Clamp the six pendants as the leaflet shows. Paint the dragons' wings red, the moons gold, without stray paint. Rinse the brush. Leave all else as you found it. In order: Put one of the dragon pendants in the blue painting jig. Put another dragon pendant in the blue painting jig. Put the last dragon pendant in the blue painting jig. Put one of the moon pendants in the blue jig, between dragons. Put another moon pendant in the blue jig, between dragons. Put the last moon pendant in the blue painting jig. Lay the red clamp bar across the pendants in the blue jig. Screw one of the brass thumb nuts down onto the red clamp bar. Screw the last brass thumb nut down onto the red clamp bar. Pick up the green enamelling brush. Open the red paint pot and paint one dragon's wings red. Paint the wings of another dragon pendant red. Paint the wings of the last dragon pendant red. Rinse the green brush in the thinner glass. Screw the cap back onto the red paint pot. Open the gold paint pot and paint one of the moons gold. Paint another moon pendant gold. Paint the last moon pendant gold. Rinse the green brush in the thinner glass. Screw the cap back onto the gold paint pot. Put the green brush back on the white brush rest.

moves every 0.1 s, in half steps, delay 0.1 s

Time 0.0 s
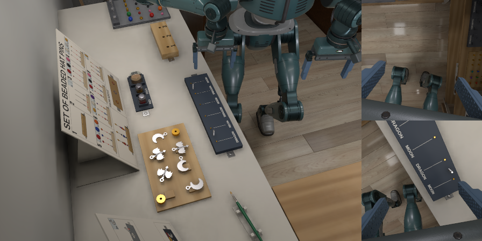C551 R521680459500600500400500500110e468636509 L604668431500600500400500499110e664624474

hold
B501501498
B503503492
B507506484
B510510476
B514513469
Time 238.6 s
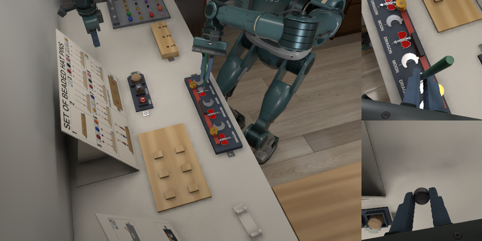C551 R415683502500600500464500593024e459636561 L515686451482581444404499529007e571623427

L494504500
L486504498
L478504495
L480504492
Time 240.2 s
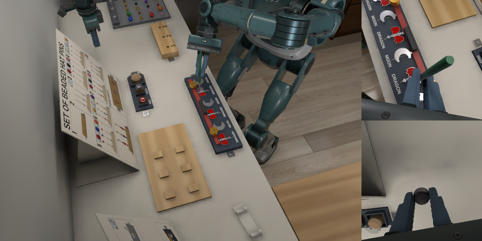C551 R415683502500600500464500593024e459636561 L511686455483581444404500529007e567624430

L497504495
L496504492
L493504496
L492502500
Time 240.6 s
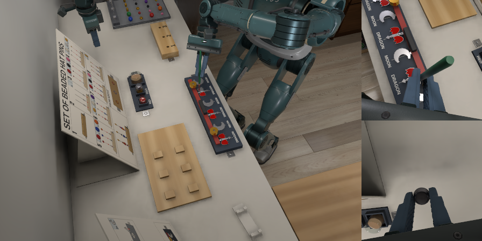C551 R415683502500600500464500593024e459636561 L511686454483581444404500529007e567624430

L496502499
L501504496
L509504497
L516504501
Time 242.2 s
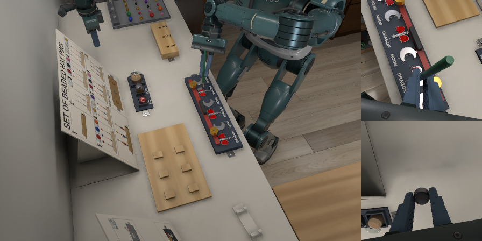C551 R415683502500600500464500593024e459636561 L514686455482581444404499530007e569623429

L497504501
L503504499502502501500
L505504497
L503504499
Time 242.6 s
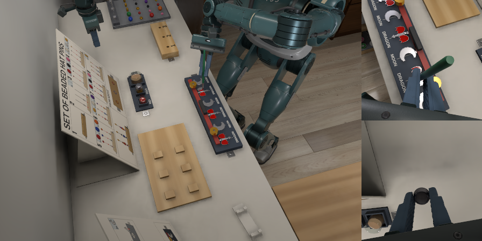C551 R415683502500600500464500593024e459636561 L514686455482581444405500530007e569623429

L495504496
L487504494
L479504493
L476504495
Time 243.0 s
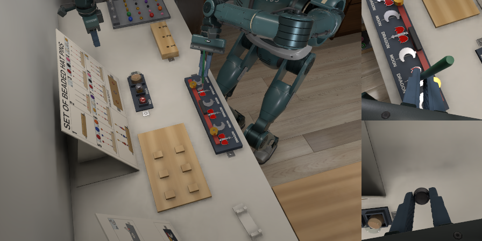C551 R415683502500600500464500593024e459636561 L513686454483581444405500530007e569624429

L484504497
L494502500
L498490499
L502480501
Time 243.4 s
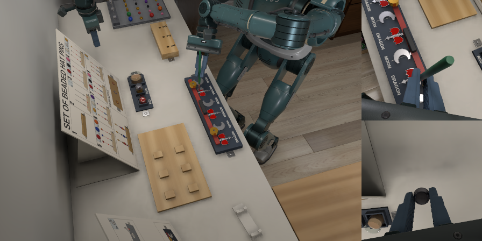C551 R415683502500600500464500593024e459636561 L511686454483581444405501530007e567624430

L504482499
hold
hold
hold
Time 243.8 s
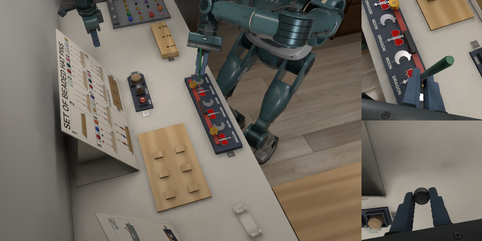C551 R415683502500600500464500593024e459636561 L511683454482581444405500530007e569623429

L500478500
L494460500500502500500
L468458494500518500500
L439472487498536499500
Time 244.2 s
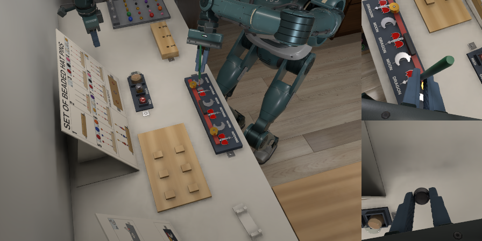C551 R415683502500600500464500593024e459636561 L510679454482581444405500531007e569621430

L414486481498552499500
L399496481500560500500
L393500481500564500500
L393500481499566502500
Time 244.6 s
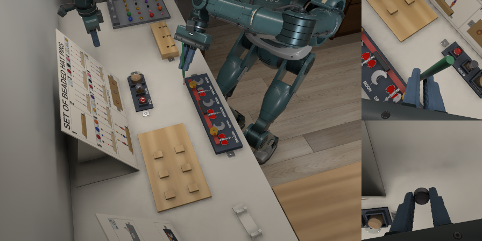C551 R415683502500600500464500593024e459636561 L494675451465581453420501561007e570623428

L395500482499566502500
L397500482501564503500
L400504485501562503500
L410512487499558502500
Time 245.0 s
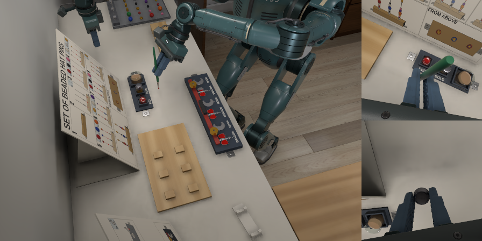C551 R415683502500600500464500593024e459636561 L472675447448582475457500590007e567630427

L442528492499538502500
L478544497
L497550501
L500546500
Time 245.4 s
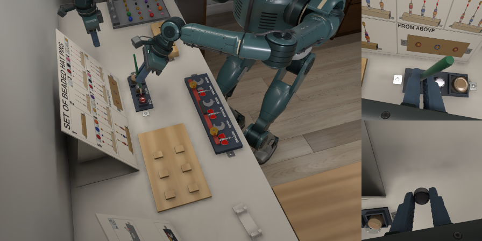C551 R415683502500600500464500593024e459636561 L459681444442581490483500599007e562639428

L500530500
hold
hold
L500498500
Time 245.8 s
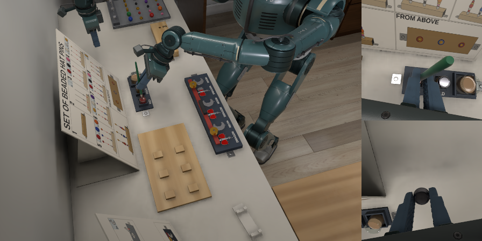C551 R415683502500600500464500593024e459636561 L459687444442581490483500599007e562642428

L500490500
L499482502
L499478502
L500478500
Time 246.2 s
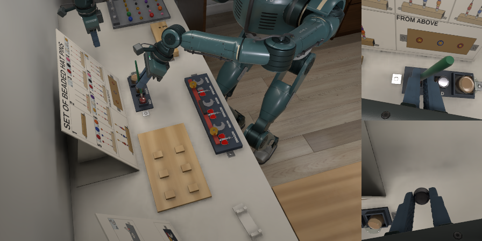C551 R415683502500600501464500593024e459636561 L459685445442581490483500599007e562641428

hold
L500494500
hold
L500500500
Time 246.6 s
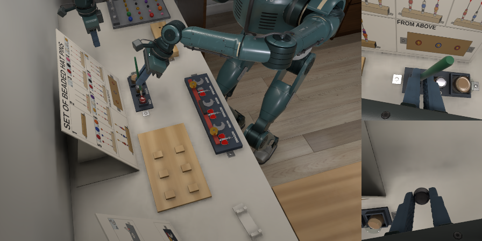C551 R415683502500600500464500593024e459636561 L459682445442581490483500599007e562639428

hold
hold
L502478501
L510458501500494500500
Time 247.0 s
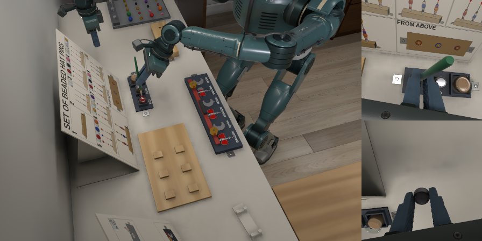C551 R415683502500600500464500593024e459636561 L459682445442581490483500599007e562639428

L544462505500474500500
L579482514500452500500
L600494516500440500500
L605498518501436498500
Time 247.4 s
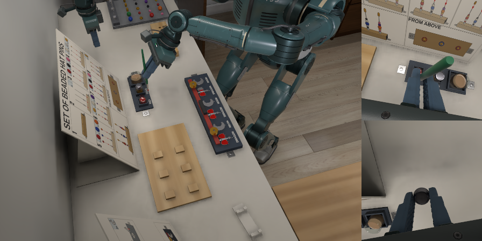C551 R415683502500600500464500593024e459636561 L468676446445581480466500594007e567632426

L609500519501434498500e516454509
L611500520501434498500e510456514
L610502522501434498500
L609506521501436498500
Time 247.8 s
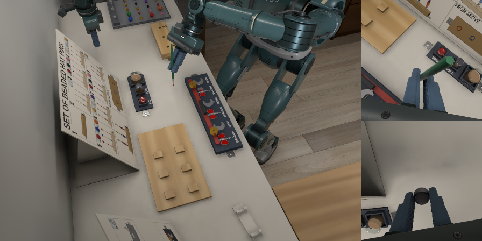C551 R415683502500600500464500593024e459636561 L491675450460581457427499568007e571623427

L594518521501444498500
L574532517501454498500
L543546511501472498500
L515550507
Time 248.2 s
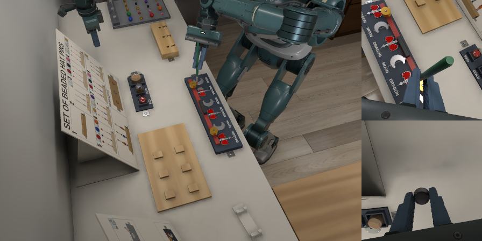C551 R415683502500600500464500593024e459635561 L510679455480581445406500534007e570620430

L499538502
L497520501
L500508500
hold
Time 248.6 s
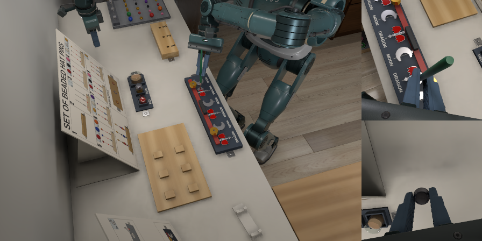C551 R415683502500600501464500593024e459635561 L512686455483581444405500530007e567623430

L500502500500500500500
hold
hold
L494502506
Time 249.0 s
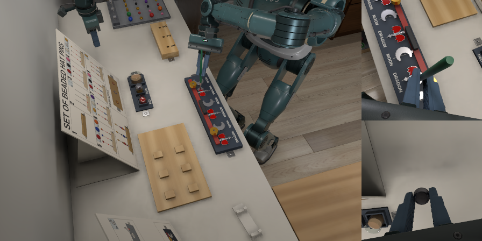C551 R415683502500600500464500593024e459635561 L512686455483581444404500530007e567623430

L488502511
L487502508
L490502499
L494502492
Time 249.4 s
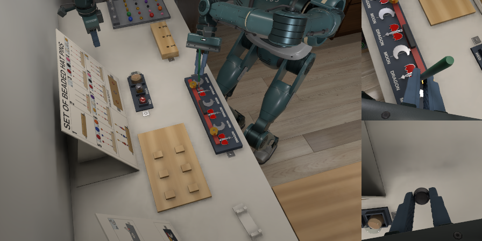C551 R415683502500600500464500593024e459635561 L510686457483581444404500530007e566623432

L496502486
L500502487
L504502493
L511502499
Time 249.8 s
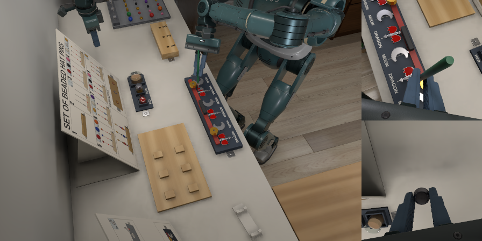C551 R415683502500600500464500593024e459635561 L509686455483581444405500530007e567624431

L517502505
L522502509
L524502510
L517502505
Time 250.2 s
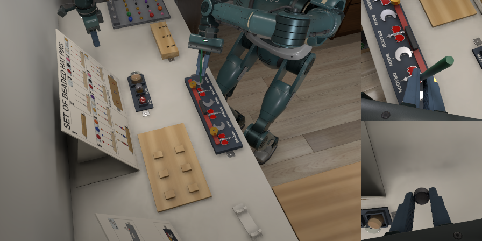C551 R415683502500600500464500593024e459635561 L512686456482581444405499530007e567623430

L508502502
L501502498
L495502494
L490502497
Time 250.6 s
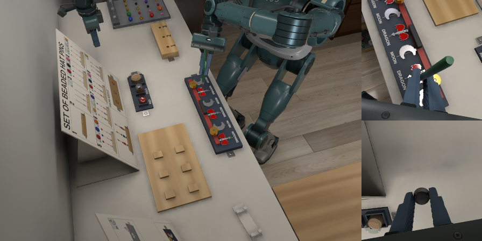C551 R415683502500600500464500593024e459635561 L514686456482581444405499530007e568623430

L487502500
L495502509
L504502514
L507502513
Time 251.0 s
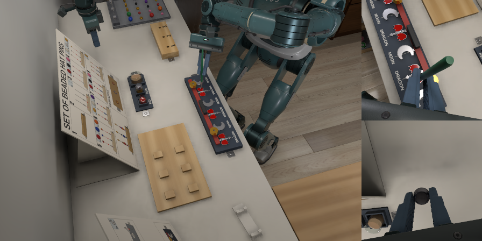C551 R415683502500600500464500593024e459635561 L513686457483581444404500529007e567623431

hold
L500504500
L498504493
L499502497
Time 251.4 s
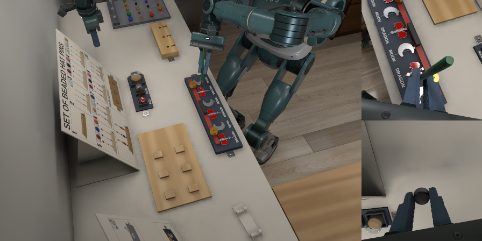C551 R415683502500600500464500593024e459635561 L513686458482581444405500530007e567623431

L501502503
hold
hold
L499502497
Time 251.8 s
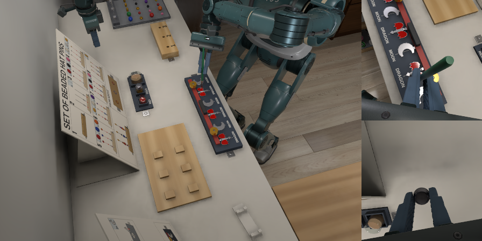C551 R415683502500600500464500593024e459636561 L513686458482581444404500530007e567623431

L495502494
L499502497
L503502503
L505502506
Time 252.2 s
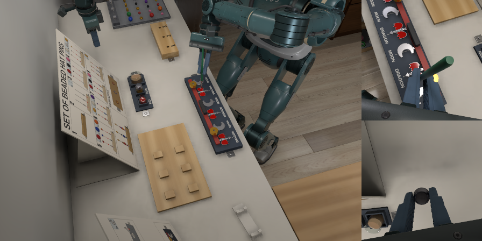C551 R415683502500600500464500593024e459635561 L513686457483581444404500530007e567623431

hold
L492502498
L485502495
L478502491
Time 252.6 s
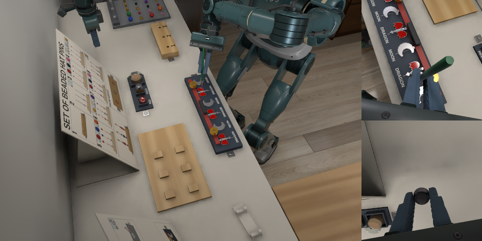C551 R415683502500600500464500593024e459635561 L513686458483581444405500530007e566623431

L481502488
L488502490
L495500494
L504490495
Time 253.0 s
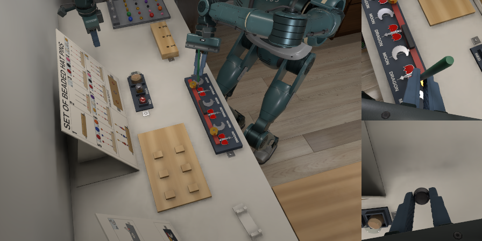C551 R415683502500600500464500593024e459635561 L510686456483581444404500530007e566624431

L511478493
L509480497
hold
hold
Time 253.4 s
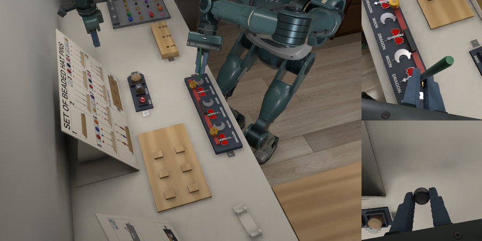C551 R415683502500600500464500593024e459635561 L511683455483581444405500530007e568622430

L500500500
L500496500
L500478500
L494460500500504500500
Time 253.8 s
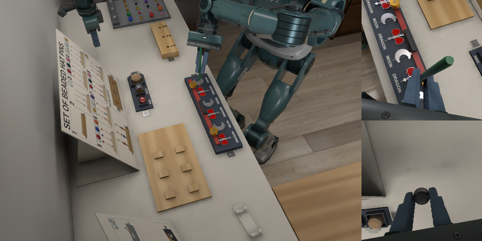C551 R415683502500600500464500593024e459635561 L511683455483581444405500530007e568622430

L463460510498520499500
L427474519498538499500
L401488528500550500500
L392496529499556502500
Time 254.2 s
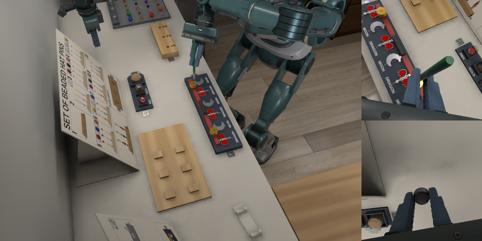C551 R415683502500600501464500593024e459635561 L503676457476581447410501543007e567620432

L389500533499560502500
L387502534499560502500
L387500534502560501500
L389500534501560503500
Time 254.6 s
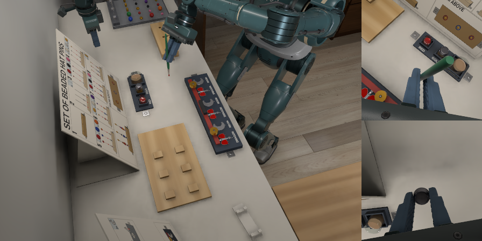C551 R415683502500600501464500593024e459635561 L480675463456581461435501576007e561624436

L391502535499560502500
L398504533499558502500
L425520525499542502500
L458540514501524503500
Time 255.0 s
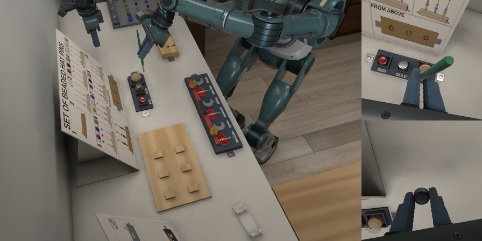C551 R415683502500600501464500593024e459635561 L457675470444581483472501596007e553632442

L481552509501512503500
L493550502500504500500
L499534502
hold
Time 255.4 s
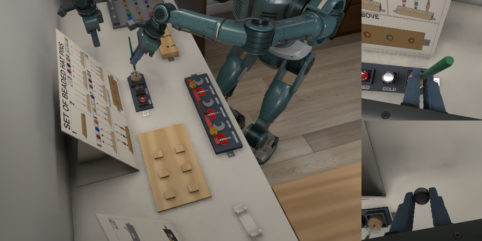C551 R415683502500600500464500593024e459635561 L451685472442581490483500599007e550639444

hold
hold
L500500492
L502500486
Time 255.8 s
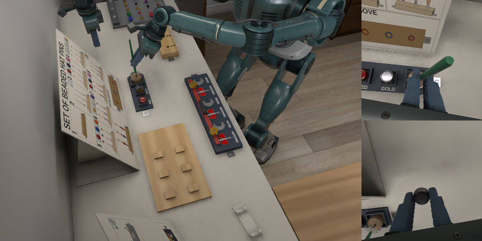C551 R415683502500600500464500593024e459635561 L451686472442581490483500599007e550640444

L509500492
L513500506
L508500515
L498500518
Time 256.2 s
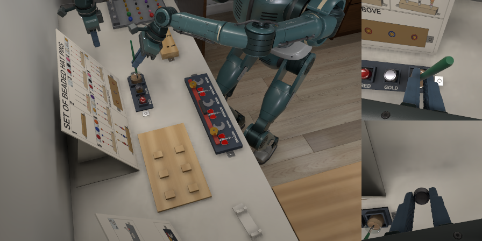C551 R415683502500600500464500593024e459635561 L453686471442581490483500599007e551639442

L487500515
L480500504
L483500493
L491500482
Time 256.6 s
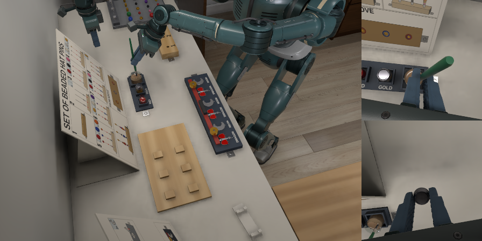C551 R415683502500600501464500593024e459635561 L451686474442581490483500599007e549640445

L502500480
L513500485
L520498496
L518498508
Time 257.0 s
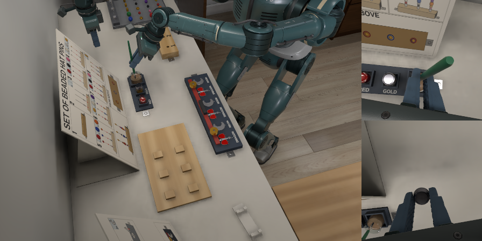C551 R415683502500600500464500593024e459635561 L451686470442581490483500599007e550640443

L507500517
L496502520
L487500515
L482500503
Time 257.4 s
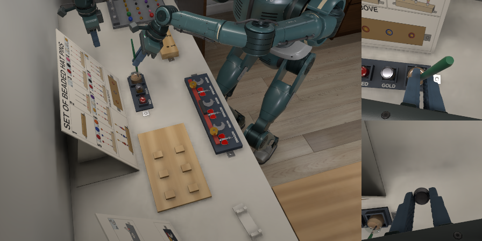C551 R415683502500600500464500593024e459635561 L453686473442581490483500599007e550639443

L483500493
L491500482
L503500482
L513500485
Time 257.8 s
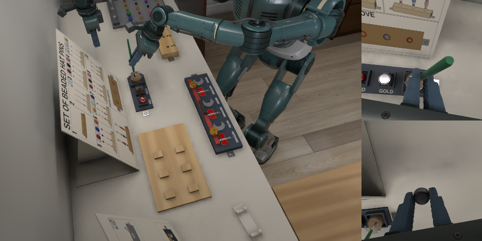C551 R415683502500600500464500593024e459635561 L450686472442581490483500599007e549640445

L518500497
L517500507
L510500516
L498500518
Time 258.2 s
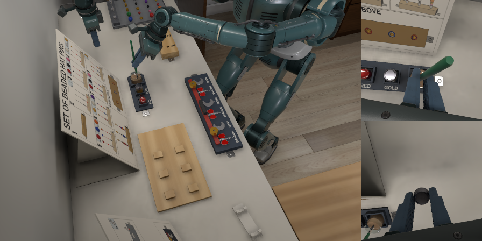C551 R415683502500600500464500593024e459635561 L453686471442581490483500599007e551639442

L487500515
L480500504
L483500493
L490500484
